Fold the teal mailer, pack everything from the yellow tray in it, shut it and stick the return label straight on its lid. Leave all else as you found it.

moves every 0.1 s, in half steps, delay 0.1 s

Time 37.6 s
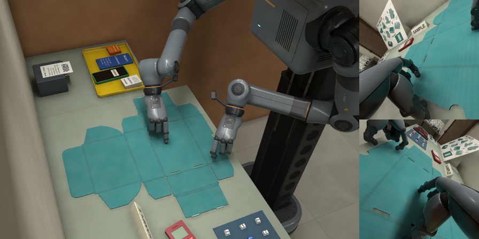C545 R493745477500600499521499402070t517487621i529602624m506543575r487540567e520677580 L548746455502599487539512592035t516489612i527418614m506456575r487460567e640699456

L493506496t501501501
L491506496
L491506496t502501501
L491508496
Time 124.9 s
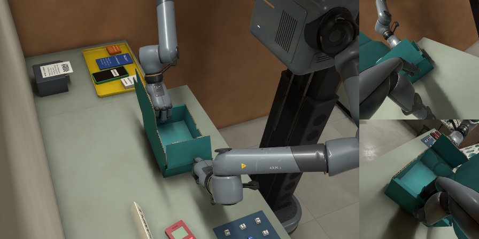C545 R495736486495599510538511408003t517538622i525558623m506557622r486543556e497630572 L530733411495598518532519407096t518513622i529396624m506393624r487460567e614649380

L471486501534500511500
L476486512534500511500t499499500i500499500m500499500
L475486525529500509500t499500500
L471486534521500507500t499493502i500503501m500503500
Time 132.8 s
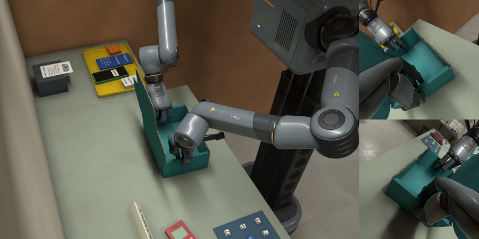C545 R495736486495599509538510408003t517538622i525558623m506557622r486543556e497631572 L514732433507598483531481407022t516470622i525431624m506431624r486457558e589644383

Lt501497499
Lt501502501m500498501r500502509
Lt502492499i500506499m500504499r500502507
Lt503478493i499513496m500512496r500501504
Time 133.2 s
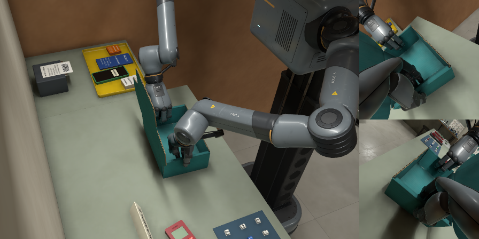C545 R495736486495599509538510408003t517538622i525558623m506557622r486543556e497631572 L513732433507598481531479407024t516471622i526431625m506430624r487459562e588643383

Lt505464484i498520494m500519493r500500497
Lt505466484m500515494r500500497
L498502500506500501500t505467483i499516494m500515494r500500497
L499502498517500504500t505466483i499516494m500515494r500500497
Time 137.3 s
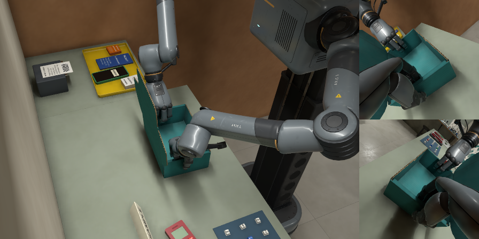C545 R495735486495599510538511408018t516530623i525565624m506564623r487542558e497630573 L514735432503600494532493405017t516470622i525437623m506437622r487458556e591644382

Rr500499506 Li500496501r500501508
Ri500501500r500500504 Li500498501m500498501
R502498500t500498500i500503500m500503500r500500503 L500498500t500503501i500496501m500497501r500500502
R500482500497506497500t500496500i500505500m500504500 L498484501502500500500t500504500i500496500m500496500r500500503
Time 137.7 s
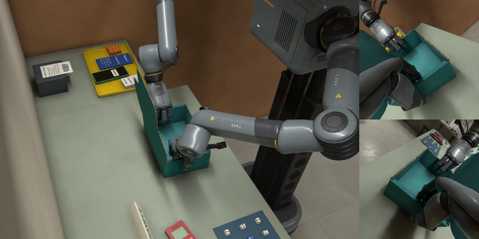C545 R495735486495599510538511408026t516525623i525568624m506568624r487540565e497630573 L514735432503600494532493405026t516474623i525432624m506432624r487460565e591644382

R500462502493510496500i500503500 L497466503506500501500t500503500i500498500m500497500
R502444500490508498500t500495500i500504500m500504500 L499448504506500501500t500504500i500496500m500496500
R504430501492506498500m500503500 L499434504506500501500t501502500i500498500m500498500
R501424513493510496500t500496500i500504500m500504500 L501424494508500502500t501503500i500496500m500497500
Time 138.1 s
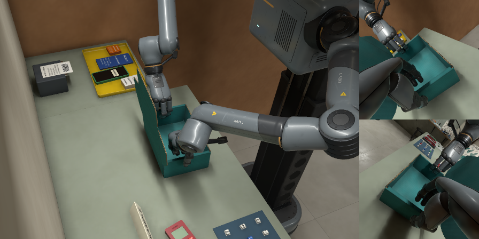C545 R495725486498600505533505406035t516521623i526572624m506572624r487540567e498626577 L513726432502600497532497405034t516479624i526428625m506428624r487460567e593642381

R496426526495516497500 L505426481510500502500i500498500m500498500
R491452545496524499500t500496500i500504500m500504500e537462557 L516442453519500505500t500502500
R485482560498532500500e540472554 L527464426527500509500t500501500
R485498566500536498500t501496500i500503500m500503500 L528484414531496510500
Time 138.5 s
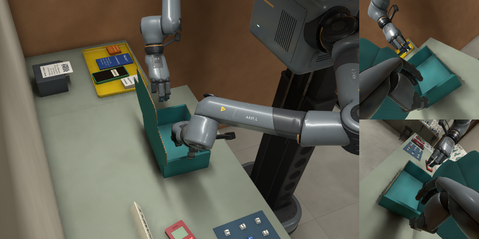C545 R494712493499600501519501402043t516517623i526577624m506577624r487540567e505618588 L515712426498600508532508406039t517481624i526425625m506426624r487460567e600635379

R487500567500538500500i500502500m500502500 L524494415532494510500t500499500e546508497
R487504567500538500500t500497500i500503500m500503500 L519498418534492513500t500495500i500502500m500502500r500500499e531510500
R485504568500536500500 L514500421533492515500t500498500e522520502
R483504568500536500500t500496500i500504500m500504500 L511502424531492514500t500496500i500502500e515542506
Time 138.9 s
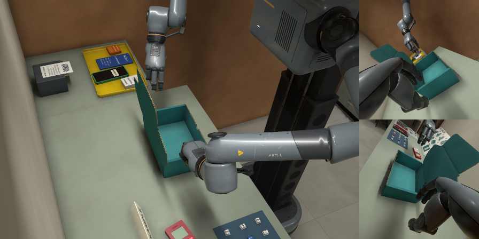C545 R490712508500600501490501400050t517514623i527580624m506580624r487540567e515615601 L520710408487594531534534412036t517479624i526426625m506426624r487460567e611636378

R484504564500538500500t500498500i500502500m500502500 L509502426532492512500t500491498i500505499m500504499r500500497e512560511
R482504553500538500500t500496500i500503500m500503500 L509504426532490512500t500499500i500501500m500501500r500500501e502568515
R480504546500536500500t500498500 L509508426532490512500t500495499i500503499m500503499r500500499e491570518
R477504540500536500500t500497500i500503500m500503500 L508508428530490512500t500503501i500499501m500499501r500500502e478570521
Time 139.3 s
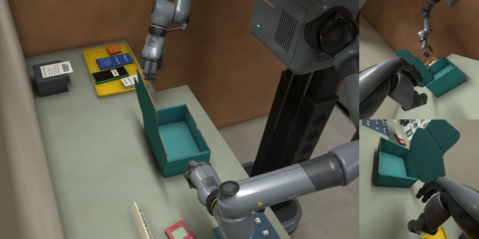C545 R486713521500600501463501407056t517510623i527583624m506583624r487540567e526614609 L521709393475582551535557425028t517474623i526429624m506429624r487460566e613647380

R475506533500538500500 L506508436529492509500t500496500i500502500m500502500r500500499e467562525
R474506528500538500500t500497500i500503500m500503500 L506506462519494505500t500503501i500500501m500500501r500500501e473538516
R475506525500536500500 L503506488508498502500
R474504522500536500500i500502500m500502500
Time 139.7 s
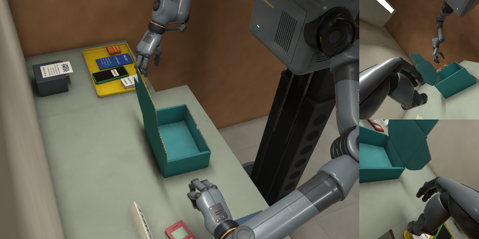C545 R481714528500600501438501421062t517508623i527586624m506586624r487540567e530614612 L522709382467571563534571438027t517474623i526430625m506430624r487460566e608659384

R472502522500538500500
R472504520500538500500t500498500i500502500m500502500
R473506516500538500500
R475506516500536500500i500502500m500502500
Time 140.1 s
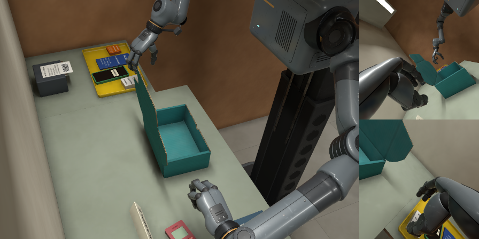C545 R475715532501600501419501442065t516506623i527587624m506588624r487540567e530615612 L522710382467571563534571438030t517476624i526430625m506430625r487460567e608659384

R473504516500536500500
R473504516500538500500t500498500i500502500
R474506514500538500500m500501500
R474508514500536502500m500502500
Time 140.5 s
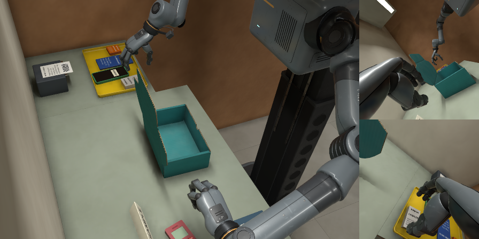C545 R469716536502600500406502467068t516505623i527589624m506589624r487540567e528617611 L522710382467571562534571438030t517476624i526430625m506430625r487460567e608659384

R474508514501536502500
R473506516502536500500t500498500i500501500m500502500
R476506512500534500500
R485504509500522500500i500501500
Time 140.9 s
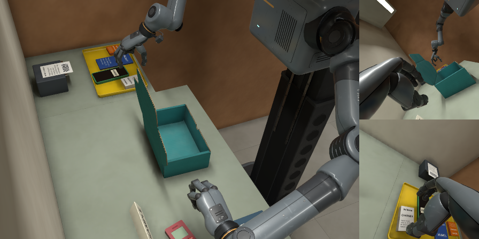C545 R463718539501600500400501494071t516503623i528590624m506591624r487540567e524620609 L522710382467571562534571438030t517476624i526430625m506430625r487460567e608659384

hold
hold
hold
hold
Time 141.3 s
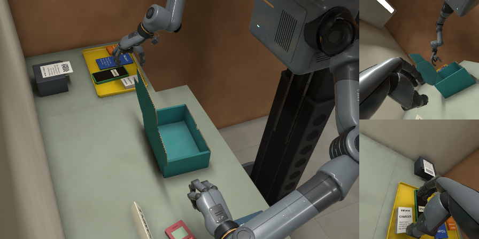C545 R462718540501600500400501501073t516502623i528591624m506592624r487540567e523622608 L522710382467571563534571438030t517476624i526430625m506430625r487460567e608659384

hold
hold
L501498502
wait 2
L500500498
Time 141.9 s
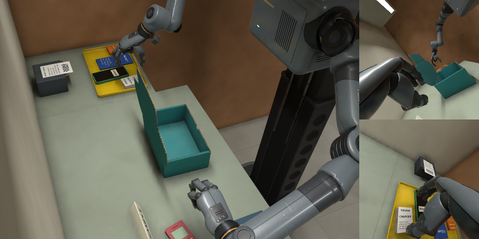C545 R462718540501600500400501500073t516502623i528591624m506592624r487540567e523622608 L523710383467571563534571438030t517476624i526430625m506430625r487460567e608659384

R498500501500502500500t501499500i500501500m500501500
R488502507500516500500
R478502513500530500500i500501500 L500500498
R474504514500536500500t500499500i500502500m500501500
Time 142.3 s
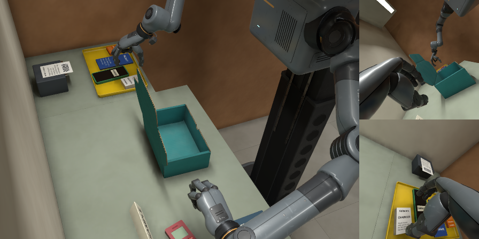C545 R460718541501600500400501509074t517502623i528592624m506592624r487540567e522622608 L523710382467571563534571438030t517476624i526430625m506430625r487460567e608659384

R471506515500538500500
R474506512500538500500t500498500i500502500m500502500e476510481
R476504514502536500500m500501500 Le501506502
R474504514502536500500t500498500i500501500m500502500 L500500500
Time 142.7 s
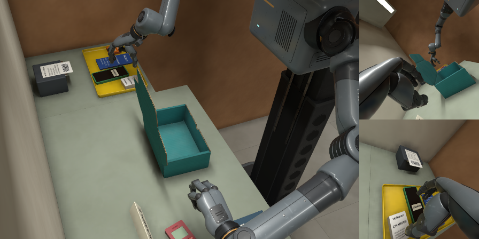C545 R454719544501600499407501536077t517500623i528594625m506593624r487540567e518625605 L523710382467571562534571438030t517476624i526430625m506430625r487460567e608659384

R476508514500538500500i500501500
R476506514500538500500t500498500i500502500m500502500
R476504514502536500500i500501500
R473504516502536500500t500498500i500502500m500502500
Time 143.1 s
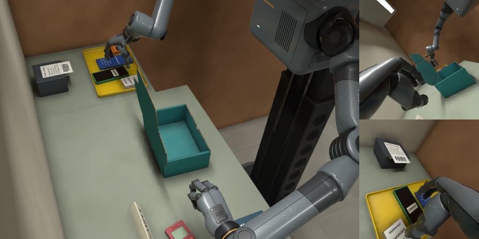C545 R449721548501600499421502561080t517498623i528595625m506595624r487540567e513629600 L523710382467571563534571438030t517476624i526430625m506430625r487460567e608660385

R471504515500536500500
R473506516500536500500i500502500
R473510516502536500500t500499500m500501500e477514469
R476524514502534500500i500501500m500501500
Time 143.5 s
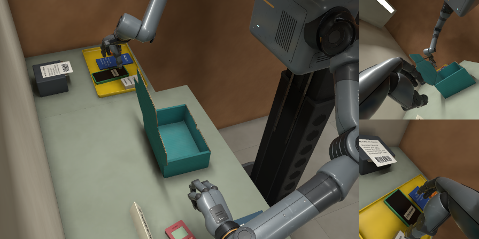C545 R443722551501600499441501581084t517497623i528597625m506597624r487540567e509633596 L523710382467571562534571438030t517476624i526430625m506430625r487460567e608660385

R481536512500528502500
R490528508500516502500
hold
hold
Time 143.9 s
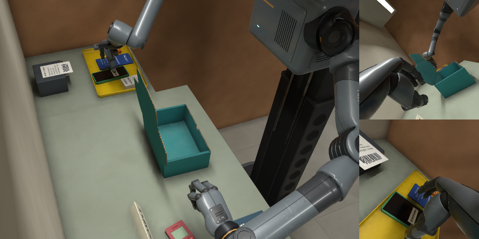C545 R439728553500600499455501589085t517496623i528598625m506597624r487540567e506637590 L522710382467571562534571438030t517476624i526430625m506430625r487460567e608660385

hold
hold
hold
R498500501
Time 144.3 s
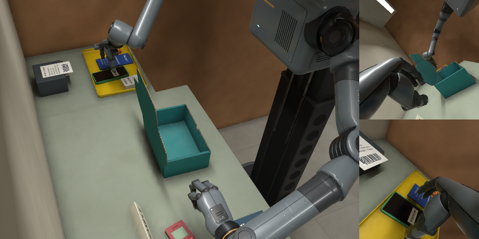C545 R440728553500600499455501589085t517496623i528598625m506597624r487540567e506637590 L523710382467571563534571438030t517476624i526430625m506430625r487460567e608660385

hold
R500500502
hold
hold
R499528504500500498500t500503500i500497500m500498500
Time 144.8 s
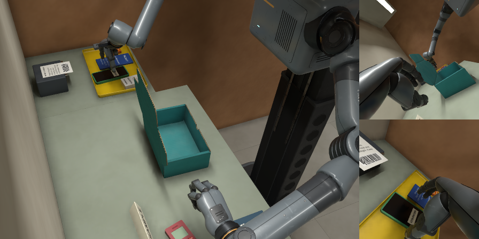C545 R439728553500600499455501589085t517496623i528598625m506597624r487540567e506637590 L523710382467571563534571438030t517476624i526430625m506430625r487460567e608660385

R498554508t500507501
R500560506t500503500m500498500
R501550504i500499500m500498500
R502536500
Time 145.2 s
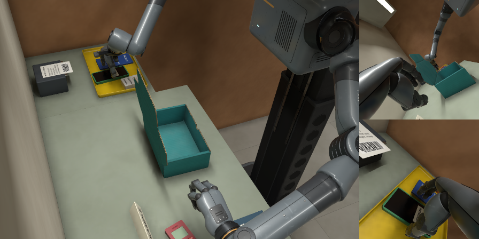C545 R439738554501600499455501589078t517501623i528595625m506596624r487540567e505642588 L522710382467571562534571438030t517476624i526430625m506430625r487460567e608660385

R502522499t500499500
R500516500
R500516498t500505500i500497500m500497500
R500510500i499494500m500495500
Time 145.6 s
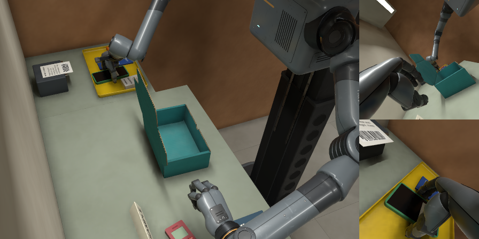C545 R439743554501600499455501589079t517499623i528594625m506594624r487540567e505646586 L523710382467571563534571438030t517476624i526430625m506430625r487460567e608660385

R500506502t500508500i499492500m500492500
Rt500506500i500500501m500488500
R500504500t500506500i500503500
Ri500497500m500500501
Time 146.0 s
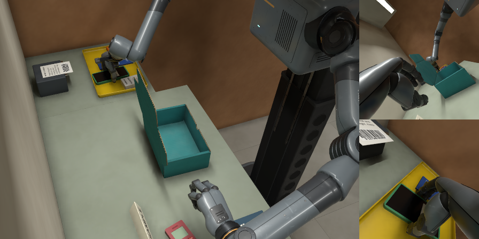C545 R439743555500600500455500589068t517505623i527590625m506588624r487540567e505646585 L523710382467571563534571438030t517476624i526430625m506430625r487460567e608660385

Rt501512500i499491499m500499500r500500498
Rt501520500i499488500m500495500r500500497
Rt501521499m500493499
Rt501522499i499490500m500491500r500500497
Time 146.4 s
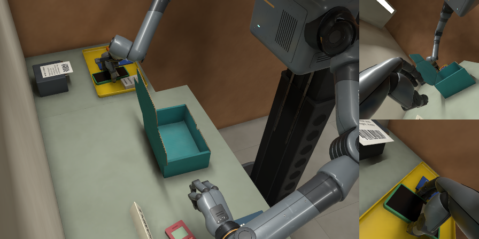C545 R439743555501600500455501589065t516506623i527588625m506588624r487540564e505647585 L523710382467571563534571438030t517476624i526430625m506430625r487460567e608660385

Rr500500497
Ri499489500
Rr500500497
R500504502
R501498502
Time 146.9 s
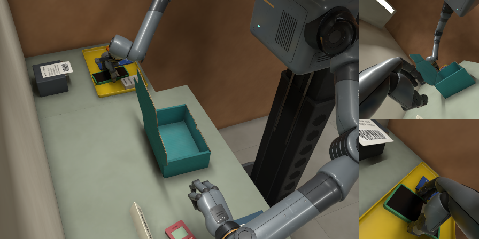C545 R439743555501600500455501589065t516507624i527588625m506588624r487540560e505646585 L523710382467571563534571438030t517476624i526430625m506430625r487460567e608660385

R501490502m500491499r500501498
R500482500
R500476500e499480506
R502464499r500501498
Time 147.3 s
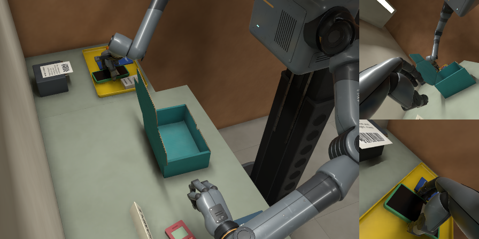C545 R439741555501600499455501589065t516507624i527588625m506588625r487541558e505645587 L522710382467571563534571438030t517476624i526430625m506430625r487460567e608660385

R505448497500498500500
R516446487500490500500
R526454478500478500500
R535470468500468500500
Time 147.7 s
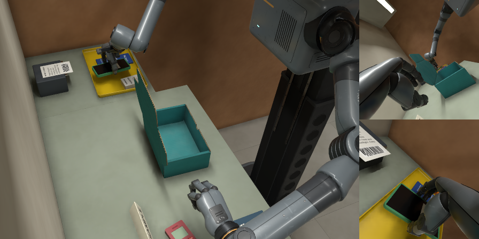C545 R441731553501600499450501587065t516507624i527588625m506588625r487542556e506639590 L522710382467571563534571438030t517476624i526430625m506430625r487460567e608660385

R540482463500464500500
R543490461500464498500
R543492459500462498500
R543494459500462500500e506486510
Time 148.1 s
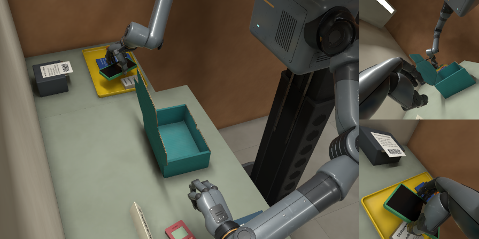C545 R450727545501600500429501570065t516507624i527588625m506588625r487542556e509635595 L523710382467571563534571438030t517476624i526430625m506430625r487460567e608660385

R543494461498462500500
R543492461498464500500
R543492461500464500500
R542490463500462500500t503521499r500501500
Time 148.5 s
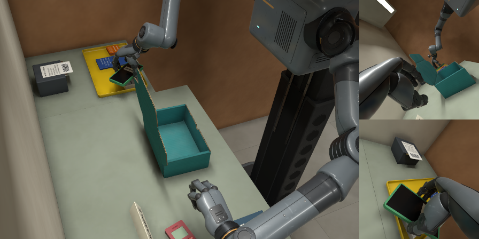C545 R459726536501600500412501547065t516507624i527588625m506588625r487542556e511633597 L523710382467571563534571438030t517476624i526430625m506430625r487460567e608660384

R542488465500462500500
R543488470500462500500
R545488470499462498500
R546486473499464498500
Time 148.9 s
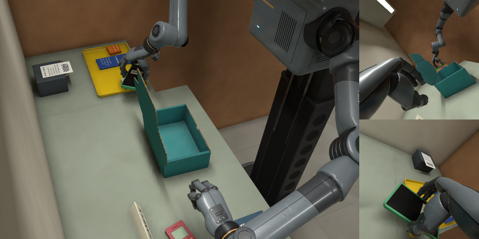C545 R469724529501600501402501519065t517507624i527588625m506588625r486543556e513632600 L522710382467571563534571438030t517476624i526430625m506430625r487460567e608660384

R548484475500464500500
R547482477500462500500
R546480473498462500500
R550480465498464500500e507484506
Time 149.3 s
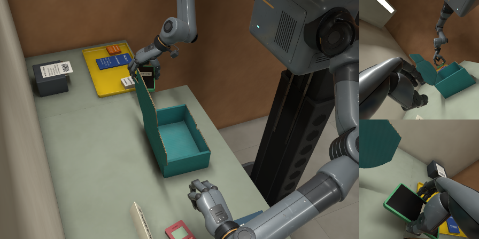C545 R479720523501600501400501491065t517507624i527588625m506588625r486543556e516629603 L523710382467571563534571438030t517476624i526430625m506430625r487460567e608660384

R553484454500466498500
R546488440500474498500
R539492427500486500500
R532492422500494500500
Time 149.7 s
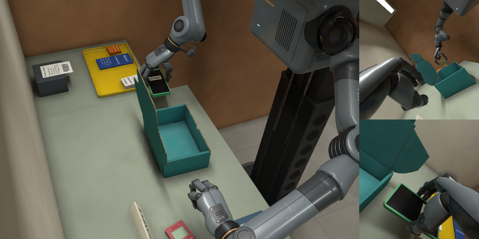C545 R490717512501600501405501469065t517507624i527588625m506588625r486543556e515629602 L523710382467571563534571438030t517476624i526430625m506430625r487460567e607660385

R530494421e453538441
R529498421t501521498e454540430
R529500421e459542428
R527500418e464542421
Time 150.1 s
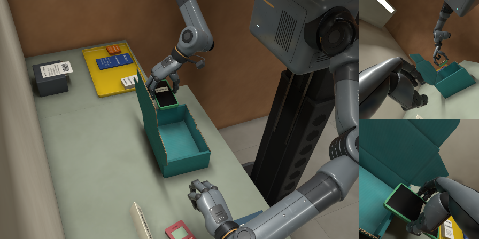C545 R496717494501600501405502468065t517507624i527588625m506588625r486543556e506638590 L523710382467571562534571438030t517476624i526430625m506430625r487460567e608660385

R525500418e469538418
R525498418e476534415
R527496420e482528417
R527496420e488526417
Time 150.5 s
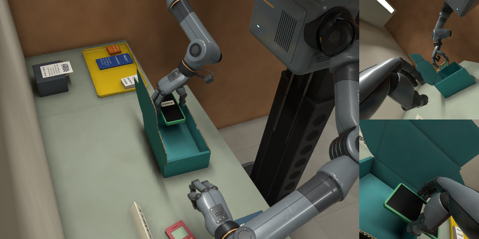C545 R502717476502600501405502468065t517507624i527588625m506588625r486543556e499647571 L522710382467571562534571438030t517476624i526430625m506430625r487460567e608660385

R526502422e494526418
R521520433e501528430
R516542453e509532447
R508562475e512534470
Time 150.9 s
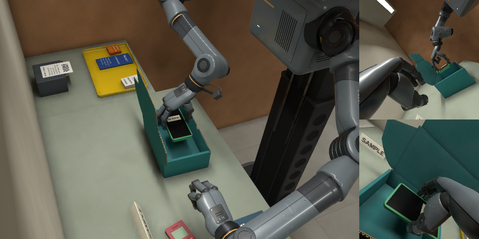C545 R507720461501600501405502468065t517507624i527588625m506588625r486543556e498653554 L523710382467571563534571438030t517476624i526430625m506430625r487460567e608660385

R503574495e514532487
R500576502e514530495
R499570504e515528498
R499550504e511522499
